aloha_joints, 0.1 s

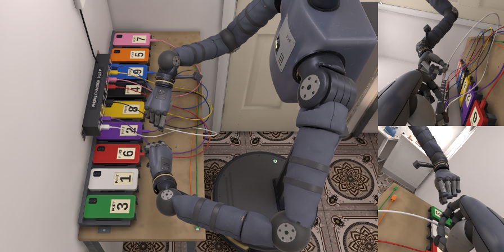R joints 27 12 -39 98 60 -59 -39, 481 91 154, 13 39 -91, 18 89 41, 0, tips 18 40 107, 20 53 108, 7 45 63, -10 43 55, -22 42 50. L joints 28 58 -48 91 145 -48 -138, 512 187 154, 56 -55 -62, 32 83 -46, 0, tips 17 -36 106, 18 -58 108, 6 -43 74, -10 -40 66, -21 -39 60. Torso joints 820. Base. Camera 408 780 1144, -2 -58 -82, -100 2 0
[0.486, 1.007, -0.841, 1.597, 2.537, -0.836, -2.403, 0.00, 0.017, -0.036, 0.106, 0.018, -0.058, 0.108, 0.006, -0.043, 0.074, -0.010, -0.040, 0.066, -0.021, -0.039, 0.060, 0.465, 0.204, -0.688, 1.718, 1.051, -1.022, -0.676, 0.00, 0.018, 0.040, 0.107, 0.020, 0.053, 0.108, 0.007, 0.045, 0.063, -0.010, 0.043, 0.055, -0.022, 0.042, 0.050, 0.820, 0.000, 0.000, 0.000]

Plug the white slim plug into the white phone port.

[0.486, 1.005, -0.842, 1.593, 2.537, -0.838, -2.404, 0.00, 0.017, -0.036, 0.106, 0.018, -0.059, 0.108, 0.006, -0.044, 0.074, -0.010, -0.041, 0.065, -0.021, -0.039, 0.060, 0.466, 0.203, -0.688, 1.715, 1.051, -1.022, -0.677, 0.00, 0.019, 0.052, 0.100, 0.021, 0.043, 0.101, 0.007, 0.045, 0.063, -0.010, 0.043, 0.055, -0.021, 0.042, 0.050, 0.820, 0.006, 0.000, 0.023]
